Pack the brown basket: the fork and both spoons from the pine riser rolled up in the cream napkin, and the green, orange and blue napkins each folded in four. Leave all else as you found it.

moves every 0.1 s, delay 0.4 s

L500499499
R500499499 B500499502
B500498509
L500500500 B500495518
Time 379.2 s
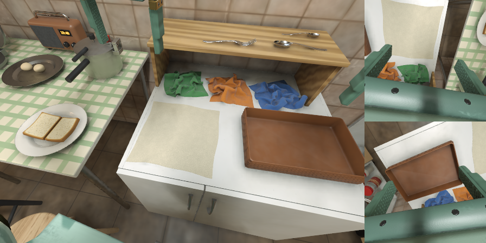C552 R580552292500600500405500531110e622512234 L474544324500600500405500531110e406507304 E519552

R499500500 L499500500 B500492528
B499490537
B499488546
B500486553
B500484560
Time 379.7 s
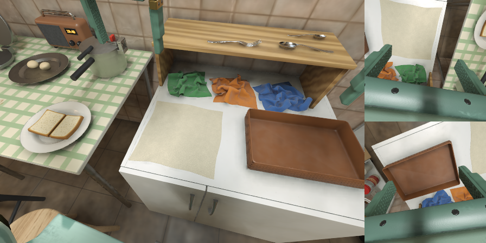C552 R580552292500600500405500531110e622512233 L474544324500600500405500531110e407507305 E519552

B500482566
B500480572
B500479576
B500478580
B500478582
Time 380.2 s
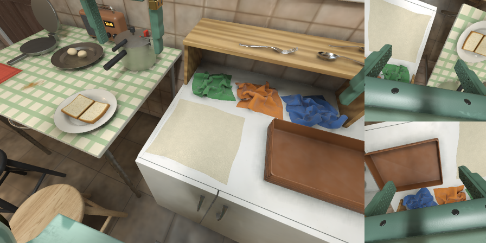C552 R580553292500600500405500531110e622512231 L474544324500600500405500531110e407507306 E519552

B500478583
B500477584
B500478583
B500478581
B501479579
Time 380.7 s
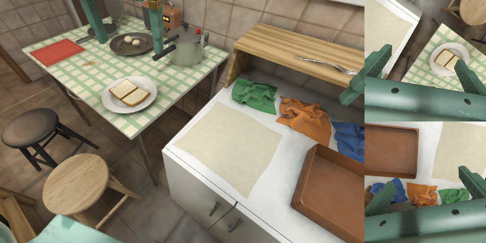C552 R580553292500600500405500531110e622512230 L474544324500600500405500531110e408507307 E519552

B500480574
B500481569
B500483563
B500485557
B500487549
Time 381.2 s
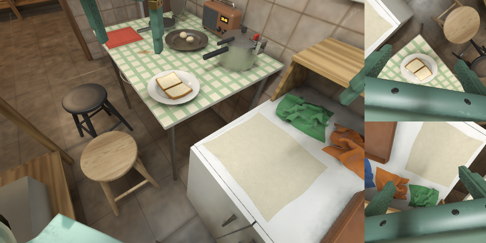C552 R580553292500600500405500531110e622512234 L474544324500600500405500531110e406507304 E519552

B500489541
B499491532
B499494523
B500496514
hold
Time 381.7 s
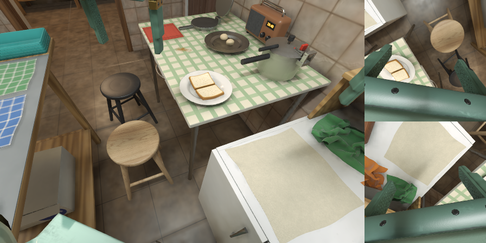C552 R580553292500600500405500531110e622512232 L474544324500600500405500531110e407507305 E519552

hold
hold
hold
hold
hold
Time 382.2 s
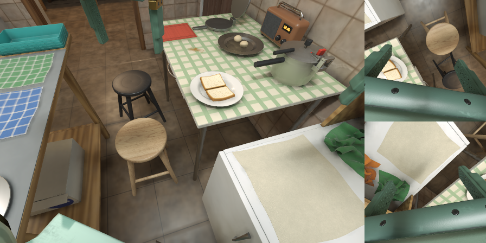C552 R580553292500600500405500531110e622512234 L474544324500600500405500531110e406507304 E519552

R505500496500503499460
R510501492501507498460
R517503487501511498460
R523504484501514497460
R526504482501516497465
R526504481502517497500
